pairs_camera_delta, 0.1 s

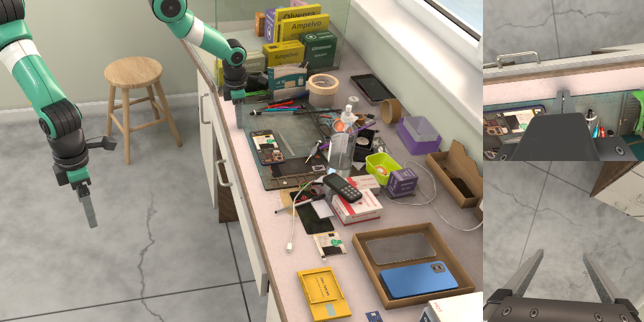R -346 108 1053, 0 77 63, 48 56 -68, 80. L -6 -117 1462, 7 76 64, -17 -63 76, 2. Base. Camera 1616, 2 -77 -64

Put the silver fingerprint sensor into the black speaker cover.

L: position x=+0 y=-1 z=-1 grip=+4 | base forward=+0 left=+0 turn_left=+0.0
